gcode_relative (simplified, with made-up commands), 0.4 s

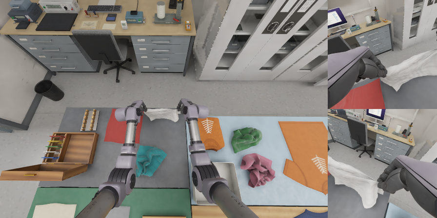R 584 -117 964, -2 37 -93, 100 5 0, 0, tips 14 38 124, 21 50 126, 5 53 123, -12 43 56, -28 40 51. L 583 115 961, -2 -37 -93, -100 6 0, 0, tips 12 -44 125, 21 -49 125, 5 -56 125, -12 -43 56, -28 -40 51. Base. Camera 220 -2 1772, 41 -1 -91, -3 -100 0

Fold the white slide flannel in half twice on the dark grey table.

T1 G91 G1 X-23.5 Y0.2 Z-18.9 A-0.7 B0.0 C0.0 S0.0
T2 G91 G1 X-23.6 Y-0.1 Z-19.0 A0.8 B0.0 C0.0 S0.0
